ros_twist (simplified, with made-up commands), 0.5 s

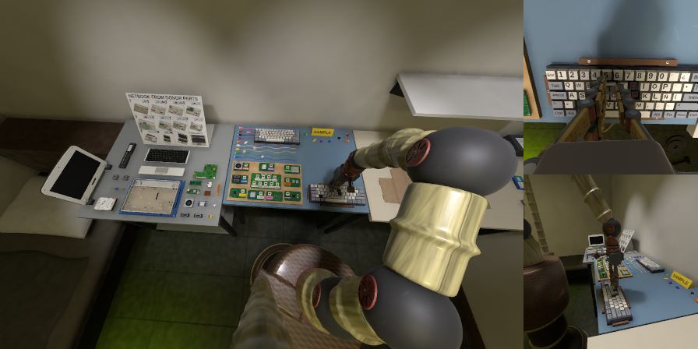R 518 47 68, 0 0 -100, 46 -89 0, 14. Base. Camera 33 221 916, 40 21 -89, 46 -89 0

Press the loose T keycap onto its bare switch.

twist: {linear: {x: -0.002, y: -0.007, z: -0.012}, angular: {x: 0.01, y: 0.01, z: -0.10}}
gripper: {position: 0.010}
cmd_vel: {linear: {x: 0.000, y: 0.000}, angular: {z: 0.000}}
